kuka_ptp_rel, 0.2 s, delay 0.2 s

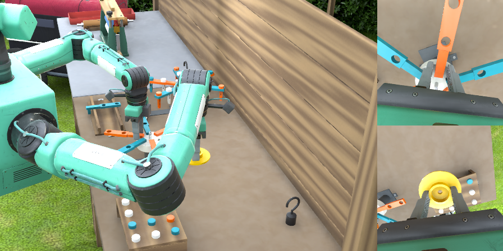R joints 132 76 -114 121 -74 99 -106, 439 -394 258, 1 0 -100, -50 -87 -1, 42. L joints 90 18 -90 109 90 -89 -140, 477 -17 123, 0 -1 -100, 77 64 -1, 28. Torso joints 592. Base. Camera -304 -1392 1038, 51 71 -49, 81 -58 1

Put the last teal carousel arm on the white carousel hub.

R: GRIP(32.5)
L: PTP_REL {A1 0.93, A2 0.80, A3 -0.27, A4 0.43, A5 0.92, A6 0.20, A7 2.63}
L: GRIP(33.8)
